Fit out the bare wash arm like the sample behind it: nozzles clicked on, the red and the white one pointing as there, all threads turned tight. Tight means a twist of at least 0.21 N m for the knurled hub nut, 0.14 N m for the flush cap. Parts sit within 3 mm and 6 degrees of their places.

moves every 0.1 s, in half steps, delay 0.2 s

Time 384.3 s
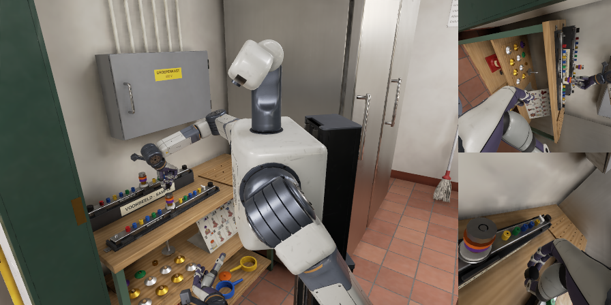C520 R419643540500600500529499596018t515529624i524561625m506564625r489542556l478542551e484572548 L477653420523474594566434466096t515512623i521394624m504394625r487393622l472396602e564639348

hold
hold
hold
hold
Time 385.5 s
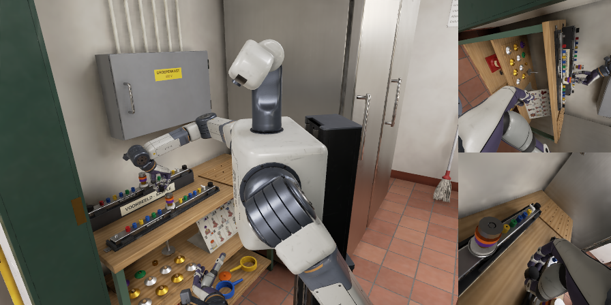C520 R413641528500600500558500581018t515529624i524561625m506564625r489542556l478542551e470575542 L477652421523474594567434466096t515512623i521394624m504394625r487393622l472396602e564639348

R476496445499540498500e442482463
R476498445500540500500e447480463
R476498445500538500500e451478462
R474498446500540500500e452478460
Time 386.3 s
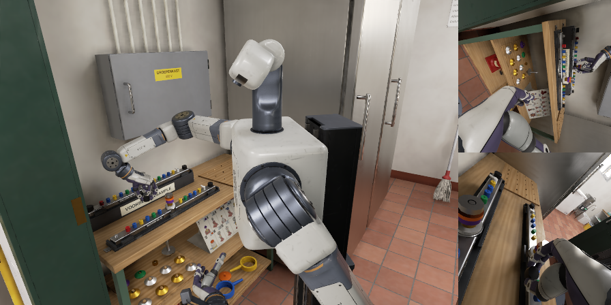C520 R403640505500600500593500536018t515529624i524561625m506564625r489542556l478542551e449568526 L477652421523474594567434466096t515512623i521394624m504394625r487393622l472396602e564639348

R474506446498540501500
R476506445498540501500
R476506445500540500500
R476510445500540500500
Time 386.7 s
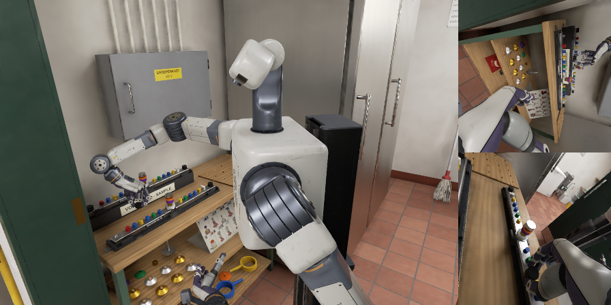C520 R398641493500600500600500508018t515529624i524561625m506564625r489542556l478542551e442569518 L477652421523474594567434466096t515512623i521394624m504394625r487393622l472396602e564639348

R476510445500538500500
R476510445498538501500
R476512445498540501500
R476514445500540500500
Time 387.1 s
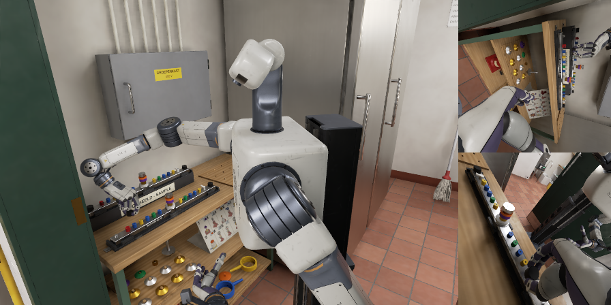C520 R393643482501600500598499480018t515529624i524561625m506564625r489542556l478542551e438572512 L477652421523474594567434466096t515512623i521394624m504394625r487393622l472396602e564639348

R476514445501538502500
R476514445499538503500
R477514451498536501500
R485510467500526500500
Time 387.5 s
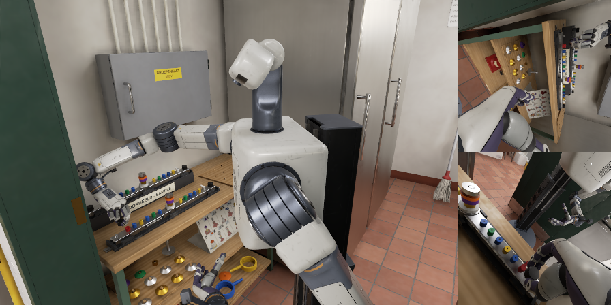C520 R387646469500600500587500451018t515529624i524561625m506564625r489542556l478542551e435575506 L477652421523474594567434466096t515512623i521394624m504394625r487393622l472396602e564639348

R492506484500514500500
hold
R499500498
hold
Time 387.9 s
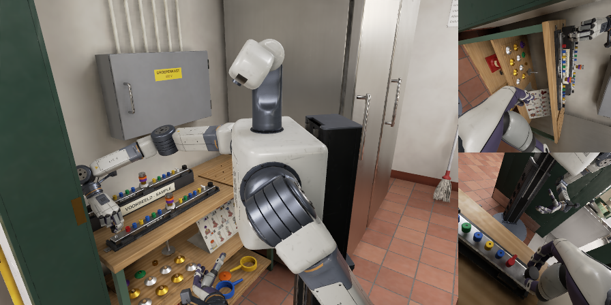C520 R386647465500600500582500443018t515529624i524561625m506564625r489542556l478542551e434577504 L477652421523474594567434466096t515512623i521394624m504394625r487393622l472396602e564639348

hold
R502502499
R502508499
R502512499
R500512500
R500512500
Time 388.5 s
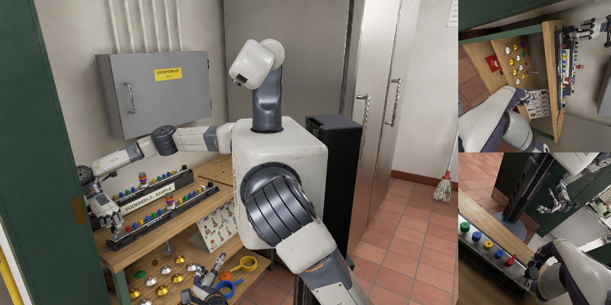C520 R386648465500600500582500443018t515529624i524561625m506564625r489542556l478542551e434578504 L477652421523474594567434466096t515512623i521394624m504394625r487393622l472396602e564639348

R500510500
R500510500
R500508500
R500508500
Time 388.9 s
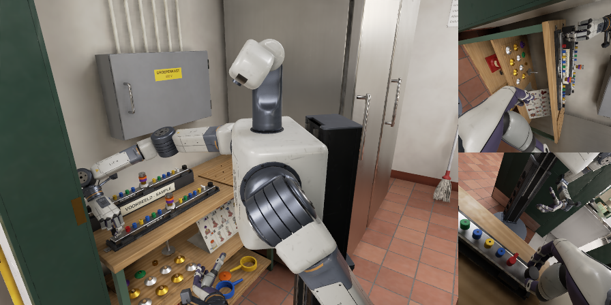C520 R386650465500600500582500443018t515529624i524561625m506564625r489542556l478542551e434579503 L477652421523474594567434466096t515512623i521394624m504394625r487393622l472396602e564639348

R500508500
R500508500
R500506500
hold
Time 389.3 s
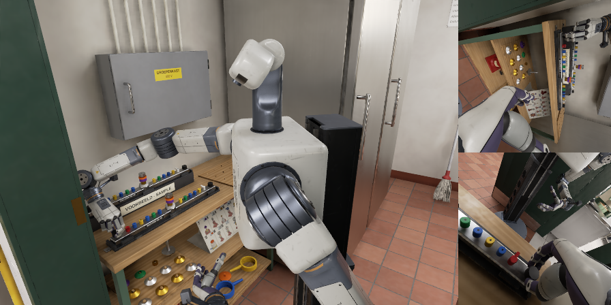C520 R386652465500600500582500443018t515529624i524561625m506564625r489542556l478542551e434580503 L477652421523474594567434466096t515512623i521394624m504394625r487393622l472396602e564639348

hold
R499500498500506500500
R499500498501518502500t501515496i498491497m500493497r500501500
R499500498501554502500
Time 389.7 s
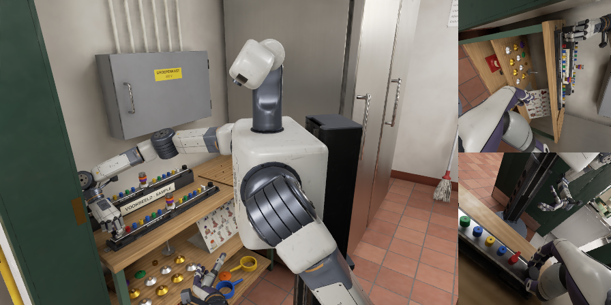C520 R386653465501600500581499442018t515529624i524561625m506564625r489542556l478542551e434580503 L477652421523474594567434466096t515512623i521394624m504394625r487393622l472396602e564639348

R500500500501592502500e543488582
R498500501498612501500
R498500501498616501500
R498500501498614501500
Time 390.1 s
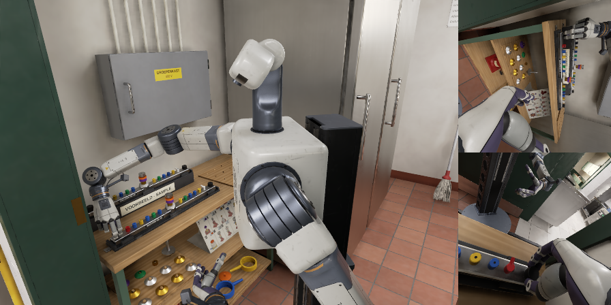C520 R386653465500600501539500408018t515529624i524561625m507563624r490543556l478542551e442578517 L477652421523474594567434466096t515512623i521394624m504394625r487393622l472396602e564639348

R498500501500608500500
R498500501501590502500
R498500501501570502500
R498500501499558503500e505446506 Le500502500
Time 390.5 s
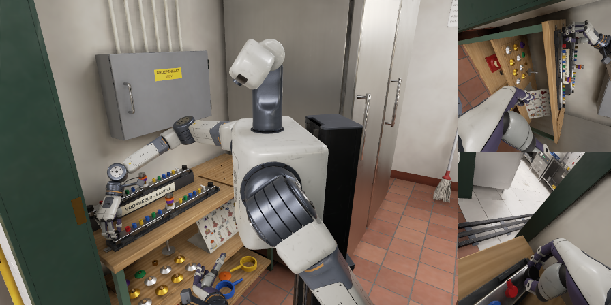C520 R386653465501600501466501406018t515529624i524561625m507564624r490543556l478542551e453572530 L477652421523474594567434466096t515512623i521394624m504394625r487393622l472396602e564639348

R498500501498554501500e489424488
R499500503500544500500
R499498503500524500500
hold
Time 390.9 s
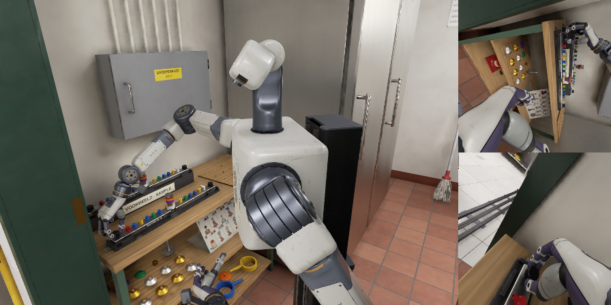C520 R386653465500600500434500425018t515529624i524561625m507564624r490543556l478542551e452560529 L477652421523474594567434466096t515512623i521394624m504394625r487393622l472396602e564639348

Rt503516496
hold
R500500500500500500500
hold
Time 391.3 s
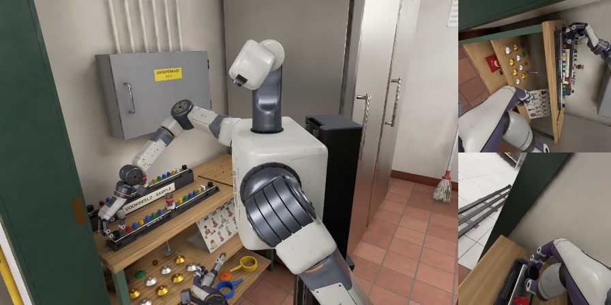C520 R386653465500600500431499427018t516529624i524562625m507564624r490543556l478542551e452558528 L477652421523474594567434466096t515512623i521394624m504394625r487393622l472396602e564639348

hold
hold
R501500502502494499500t502514496m499494498
R499500503502486499500t501506498i499496499m500497499
R499500503502468499500t500499500i500501500m500501500e515556519
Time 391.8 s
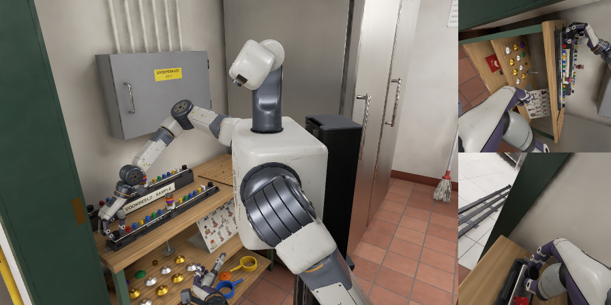C520 R386653465500600500432500426018t516529624i524561625m506564624r490543556l478542551e452559529 L477652421523474594567434466096t515512623i521394624m504394625r487393622l472396602e564639348

R501500502500450500500t499498500i500503500m501503500e514576518 Le500500500
R501500502499440498500t499497500i500503500m500504500e507576505
R500500500499432498500e494574489
R500500500500412500500i500501500m500501500
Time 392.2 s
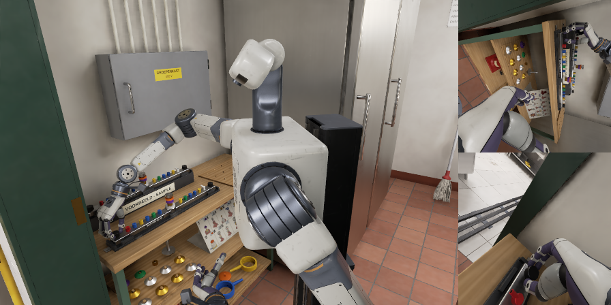C520 R386653465500600500458500409024t516527624i524565625m507567624r490543556l478542551e454571531 L477652421523475594567434466096t515512623i521394624m504394625r487393622l472396602e564639348

R500502500500392500500m500499500
R499500498498384501500
R499500498500382500500
R499498498500380500500i500501500r500498503l501498502
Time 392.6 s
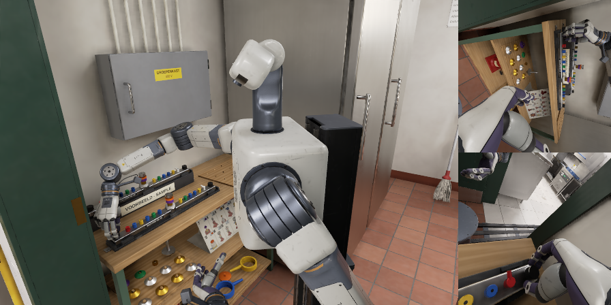C520 R386653465500600500526500403026t516525624i524566626m507567624r490543556l478542551e446581521 L477652421523474594567434466096t515512623i521394624m504394625r487393622l472396602e564639348

R499496498502396499500i500502500m500501501r500497504l501498503
R499498498502438499500r500498507l501498505
Rt500501500l500499504
R500500504503496501500r500500504
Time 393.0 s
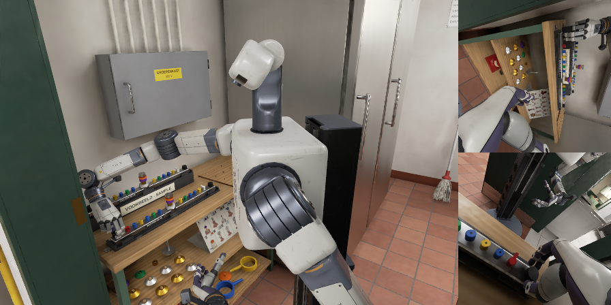C520 R386652464500600499581499441028t516525624i524568626m507568625r490540560l479539555e435582504 L477652421523474594567434466096t515512623i521394624m504394625r487393622l472396602e564639348

Rl500500502
R500500500t499503500i500497500m500497500r500500503l501500503
R499500498500502500500t499505500i500494500m500495500
R500500500500504500500t500505500m500495500
